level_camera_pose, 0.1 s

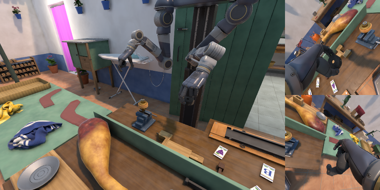R -121 261 865, -1 100 -1, -80 -1 -60, 40, tips 15 10 115, 15 85 117, 6 44 74, -10 40 66, -22 39 59. L 203 319 547, -1 100 -1, 84 1 55, 52, tips 15 -13 124, 23 -80 125, 6 -80 125, -10 -43 56, -22 -42 51. Base. Camera 555, -2 46 89, 100 4 0
R470565466499600499420499440040t500500500i500500500m500500500r500500500l500500500 L551580387499600499584501555052t500500500i500500500m500500500r500500500l500500500 B500500500

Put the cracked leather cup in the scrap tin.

R469566465499600499420499440039m500500499r500500499l500500499 L550580385500600500584501555037t500487499i499505500m500506499 B540504499
